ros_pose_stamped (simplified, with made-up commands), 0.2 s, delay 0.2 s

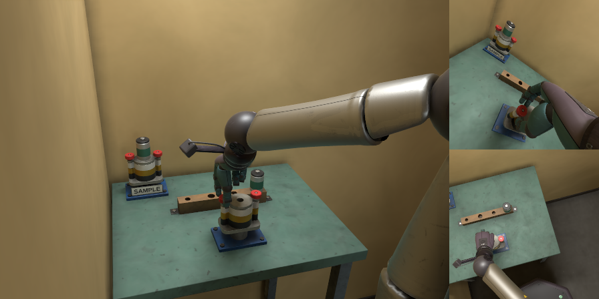R 489 79 127, 0 0 -100, 95 -30 0, 32, tips 14 23 124, 24 70 125, 7 70 125, -10 40 66, -22 39 59. Base. Camera -135 406 585, 80 -42 -43, -45 -89 2
pose: {position: {x: 0.4889, y: 0.0787, z: 0.1274}, orientation: {x: -0.805, y: -0.593, z: 0.001, w: 0.001}}
gripper: {position: 0.0317}
thumb: {thumb_x: 0.0142, thumb_y: 0.0233, thumb_z: 0.1237}
index: {index_x: 0.0240, index_y: 0.0697, index_z: 0.1250}
middle: {middle_x: 0.0066, middle_y: 0.0703, middle_z: 0.1252}
ring: {ring_x: -0.0100, ring_y: 0.0402, ring_z: 0.0657}
little: {little_x: -0.0217, little_y: 0.0386, little_z: 0.0593}
base: {forward: 0.0000, left: 0.0000, turn_left: 0.000}

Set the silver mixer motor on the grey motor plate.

pose: {position: {x: 0.4894, y: 0.0785, z: 0.1420}, orientation: {x: -0.805, y: -0.593, z: 0.001, w: 0.001}}
gripper: {position: 0.0318}
thumb: {thumb_x: 0.0143, thumb_y: 0.0230, thumb_z: 0.1237}
index: {index_x: 0.0236, index_y: 0.0705, index_z: 0.1250}
middle: {middle_x: 0.0067, middle_y: 0.0708, middle_z: 0.1253}
ring: {ring_x: -0.0100, ring_y: 0.0404, ring_z: 0.0655}
little: {little_x: -0.0215, little_y: 0.0391, little_z: 0.0597}
